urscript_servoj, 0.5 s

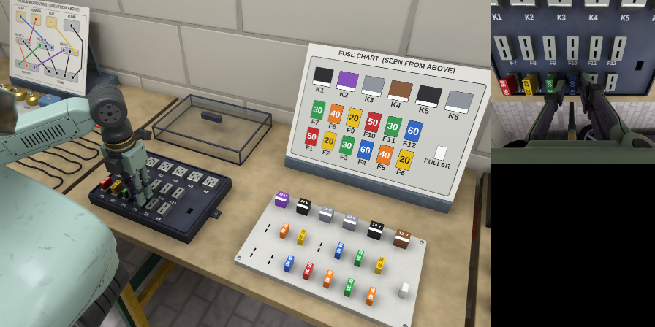R joints -99 103 65 134 63 98 -41, 495 144 52, 0 0 -100, 2 -100 0, 26. Torso joints 584. Base. Camera 80 -411 675, 65 39 -65, 47 -88 -5
servoj([-1.7285, 1.8035, 1.1378, 2.3397, 1.0948, 1.7037, -0.7105])
rq_move(199)
set_torso([0.584])
set_base([0.000, 0.000, 0.0000])

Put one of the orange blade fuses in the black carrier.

servoj([-1.7190, 1.8291, 1.0968, 2.3117, 1.0512, 1.7237, -0.7123])
